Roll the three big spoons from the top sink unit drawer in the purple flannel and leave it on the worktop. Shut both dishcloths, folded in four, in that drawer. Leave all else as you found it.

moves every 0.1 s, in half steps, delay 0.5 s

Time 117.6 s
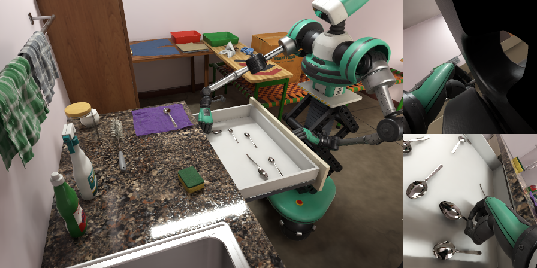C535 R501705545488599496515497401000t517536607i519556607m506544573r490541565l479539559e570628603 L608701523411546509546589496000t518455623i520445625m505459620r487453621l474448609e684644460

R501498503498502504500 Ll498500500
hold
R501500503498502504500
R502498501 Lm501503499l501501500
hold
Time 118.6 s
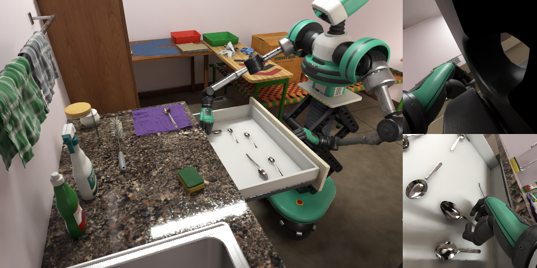C535 R501706545482598494512496401011t517529606i517566608m506544574r490540566l479539560e571633613 L608701523411546509546589496000t517455623i520445625m504459620r487453621l474449609e684644460

R500506500 Lm501503498l501500499
R502506501
R502506501
R502506501 Lm501504497l497498501
hold
hold
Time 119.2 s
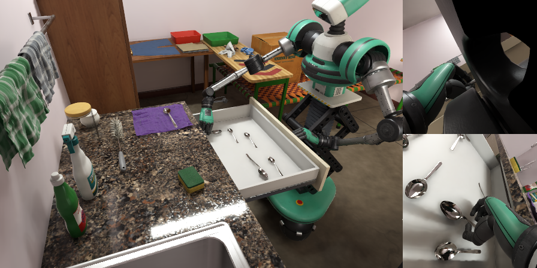C535 R501706545482598494512496401011t517529606i517566608m506544574r490540566l479539560e571633612 L608701523411546509546589496000t517455623i520445625m504459620r487453621l475449609e684644460

Lt499470483m500502499l501501500
hold
Rt500503500i500497500
Rt500505500i501495500 Lm501504497l501501499
hold
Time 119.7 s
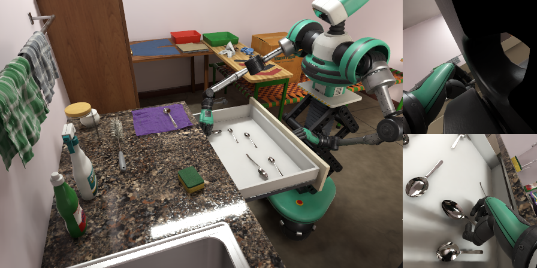C535 R501708545482598494512496401011t517529606i517566608m506544574r490540566l479539560e571633611 L608701523411546509546589496000t517455623i520445625m505459620r487453621l473448609e684644460

Ri501495500
Ri500495500 Lm500502499l498498501
Rt500501500i500495500
Rt500502500i500495500
Rt500503500i501495500 Lm501504497l500501500
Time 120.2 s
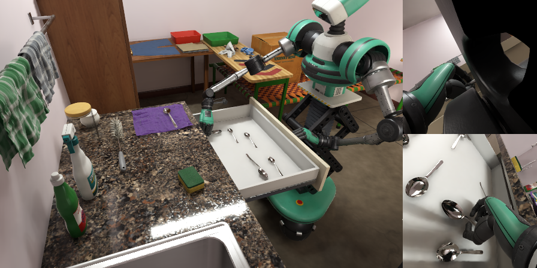C535 R501708545482598494512496401008t517531606i518564608m506544574r490540566l479539560e571633611 L608701523411546509546589496000t517455623i520445625m504459620r487453621l475449609e684644460

Rt500503500i501495500
Rt500503500i501496500 Ll502502499
Rt500500499i500499499 Lm500502499
Rt500502497i500497497m500500498r500500498l500500498
Rt501503497i501496497m500500497r500500497 Ll498499500
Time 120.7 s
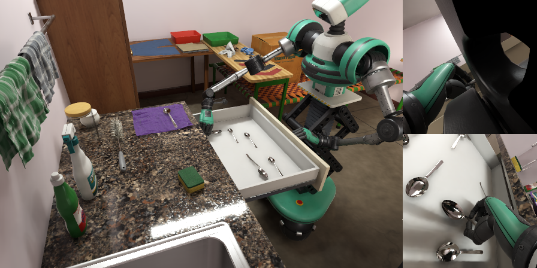C535 R501708545482598494512496401000t517535607i519556608m506544574r490540566l479539560e571633611 L608701523411546509546589496000t517455623i520445625m504459620r487453621l474448609e684644460

Rl501500497 Lm501504497l497498501
Rt501504499m500500497r500500497 Ll499498501
Rm500500497r500500497l501501498 Ll501500500
Rm500500497l500500498 Lm500502499l502502499
Ri500496498m500500497r500500497l500500498 Ll499500500
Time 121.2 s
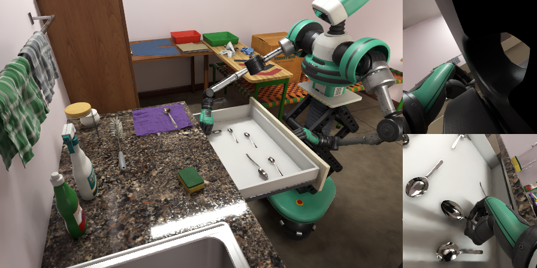C535 R501708545482598494512496401000t517536606i519553607m506544573r490541565l479540559e571633611 L608701523411546509546589496000t517455623i520445625m504459620r487453621l475450608e684644460

hold
R500496500m500500497r500500497l500501498 Lm501504497
R500494500 Ll501500500
R502490501m500500497r499501498l500501498
R502488501 Lm500502499
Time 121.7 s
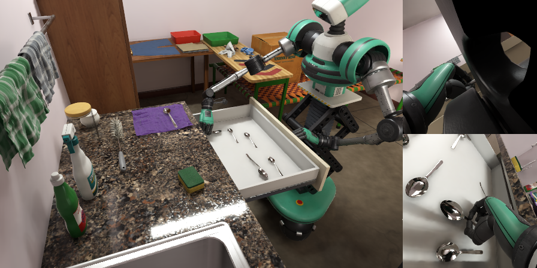C535 R501708545482598494512496401000t518537606i520552607m506544569r490540561l479540555e571633611 L608701523411546509546589496000t517455623i520445625m504459620r487453621l475449608e684644460

R501488503 Ll498499500
R505484503t501505498m500501498r500501499l500501498
R510482503 Lm501504497
R513480505 Ll501500500
R519478507r500501499
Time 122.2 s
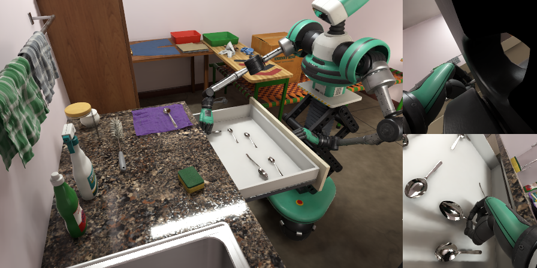C535 R501706545482598494512496401000t518537606i519552607m506544565r490541558l479541553e571633612 L608701523411546509546589496000t517455623i520446625m505459620r487453621l475449609e684644460

R524478510 Lm500502499l502501500
R529478510 Ll499500500
R531474509
R533472510e503490548 Lm501504497
R532474512
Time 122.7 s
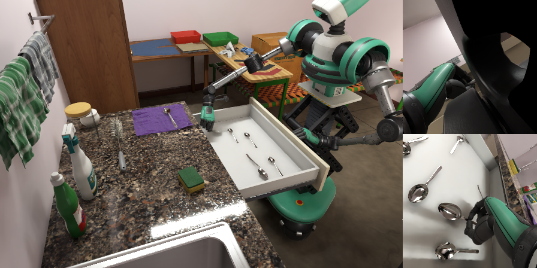C535 R503702546482598494512496401000t518537606i520551607m506545563r490542556l478542551e570633617 L608701523411546509546589496000t517455623i520446625m505459620r487453621l474448608e684644460

R530472511 Ll501500500
R527474509 Lm500502499
R522474509
R515482505 Ll499499500
Lm501504497
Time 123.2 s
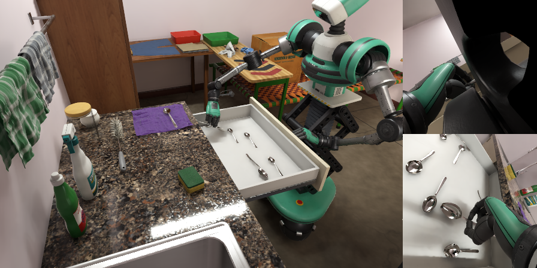C535 R509697548481598494512497401000t518537606i520551607m506545563r490542556l478542550e571633630 L608701523411546509546589496000t517455623i520445625m504459620r487453621l474448608e684644460

hold
hold
Lm500502499l501500500
R502494501499502497500t501505497i500497500r500501500
R502476501498508495500 Ll499500500
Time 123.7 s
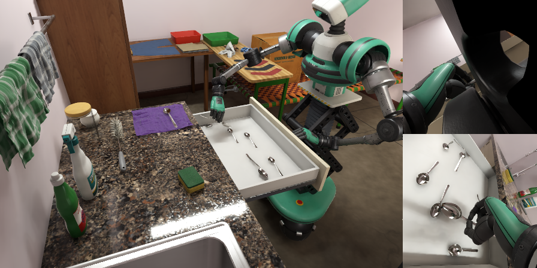C535 R515690550481598494512497401000t518537606i520551607m506545563r490542556l478542550e572631638 L608701523411546509546589496000t517455623i520445625m504459620r487453621l474448608e684644460

R504458500499514493500 Lm501504497l499499500
R507448499500518491500
R505450498501520489500 Ll501500500
R499456497498522490500 Lm500502499
R494462499497522492500 Ll500500501
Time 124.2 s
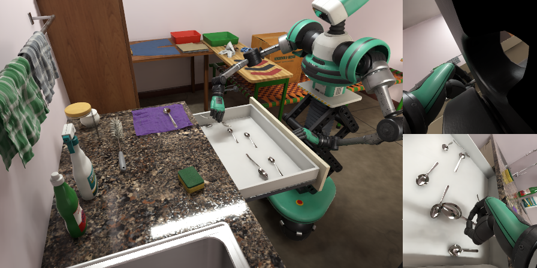C535 R515690550483598494511496401000t518537607i519551607m506545562r490543556l478542550e572631638 L608701523411546509546589496000t517455623i520445625m504459620r487453621l474447608e684644460

R491466500496522494500
R492466498498524495500 Lm501504497l499500500
R493468496498524495500
R493468496498522495500e494482504
R492468498497522496500 Lm500502499l501501500
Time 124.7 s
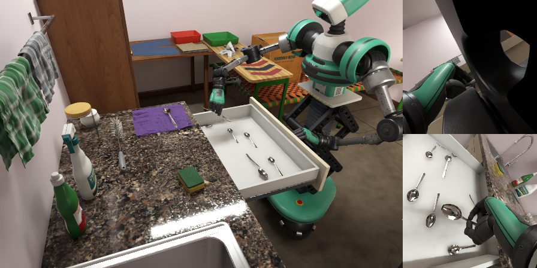C535 R516678549490599496493495400000t518537607i519551608m506545562r490543556l478542550e571627641 L608701523411546509546589496000t517455623i520445625m504459620r487453621l474447608e684644460

R491466500497524496500
R492466498496524494500
R492466498496522494500 Lm501504497l500501500
R490466497498522495500
R490468497498524495500
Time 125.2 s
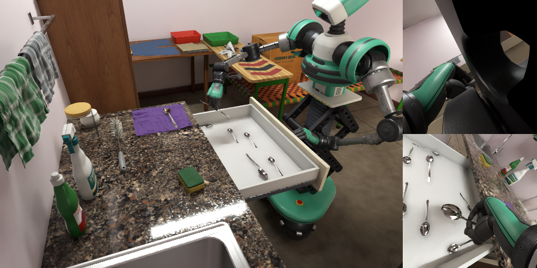C535 R513670548494600496472494404000t518537607i519551608m506545562r490543556l478542550e570624642 L608701523411546509546589496000t517455623i520446625m505459620r487453621l473447609e684644460

R487476495497524496500 Lm500502499l501501500
R482484495497524496500
R479488494497522496500
R479490492497522496500 Lm501504497l499501500
R479490492496524498500
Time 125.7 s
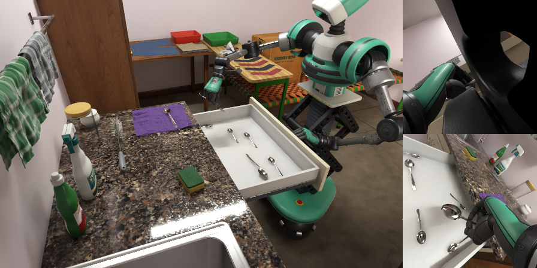C535 R510661548498600494452494413000t518537607i519551608m506545562r490543556l478542550e569620642 L608701523411546509546589496000t517455623i520446625m505459620r487453621l473448609e684644460

R480490495496524498500
R480490495499524497500 Lm500502499l501501499
R479488494499524497500
R479488492496524498500
R480490495496524498500 Lm501504497
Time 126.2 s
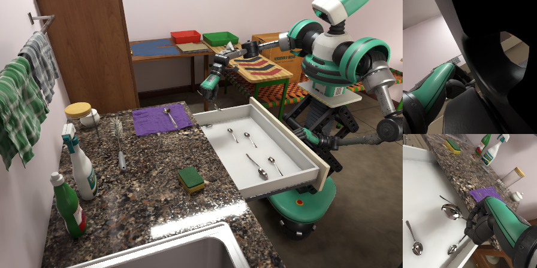C535 R506658546500600492436494424000t518537607i519551608m506545562r490543556l478542550e567619639 L608701523411546509546589496000t517455623i520446625m504459620r487453621l474449609e684644460

R480490495497522496500
R479488494497522496500 Ll500499500
R479488494496524498500e493486479 Lm500502499
R479488494496524498500
R479488494497524496500 Ll498498501
